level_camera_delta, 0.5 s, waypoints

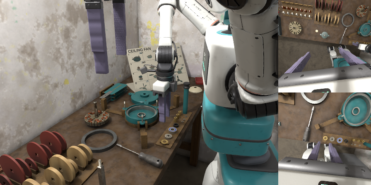R 90 478 813, 1 100 0, 46 -1 89, 37. L -62 134 487, 0 100 0, 20 0 98, 128. Base. Camera 626, -1 41 91, 100 3 0

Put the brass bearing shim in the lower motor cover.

R501604503500500501499 L500500500 B500500500
